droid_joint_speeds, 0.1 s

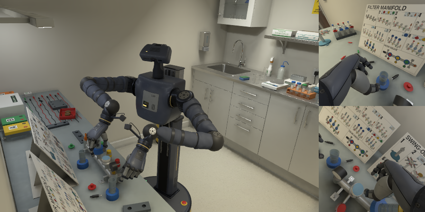R joints 102 5 -98 84 -115 77 -91, 589 89 136, 2 7 -100, 100 -7 2, 30, tips 15 16 124, 15 78 125, 7 43 68, -10 41 59, -22 41 54. L joints 60 59 -55 109 43 -71 97, 622 279 116, 35 -42 -84, -77 -64 0, 32, tips 15 -15 124, 15 -79 126, 7 -43 74, -10 -40 66, -21 -39 59. Torso joints 637. Base. Camera 1217 929 793, -73 -57 -38, -63 78 4

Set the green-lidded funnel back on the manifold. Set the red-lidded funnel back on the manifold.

[-0.18, 0.88, 0.24, 0.24, 0.12, -0.77, -0.59, 0.67, 0.000, 0.000, 0.000, 0.000, 0.000, 0.000, 0.000, 0.006, 0.012, 0.000, 0.000, 0.000, 0.000, 0.000, 0.000, 0.00, 0.02, 0.01, 0.00, 0.01, 0.01, -0.01, 0.67, 0.000, 0.000, 0.000, 0.000, 0.000, 0.000, 0.000, 0.000, 0.000, 0.000, 0.000, 0.000, 0.000, 0.000, 0.000, -0.001, 0.000, 0.000, 0.00]
